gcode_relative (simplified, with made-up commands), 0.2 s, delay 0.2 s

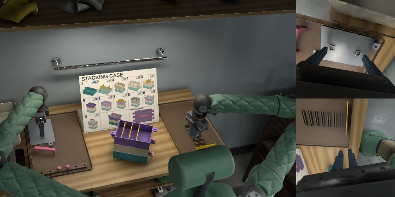R 532 -216 146, 0 0 -100, -95 -31 0, 16. L 831 488 47, 0 0 -100, 100 3 0, 109. Camera -627 538 1455, 71 -30 -64, -30 -95 11

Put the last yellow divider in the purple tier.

T1 G91 G1 X1.5 Y-30.5 Z-25.6 A-0.4 B-0.1 C-5.3 S15.8
T2 G91 G1 X-0.3 Y0.0 Z0.3
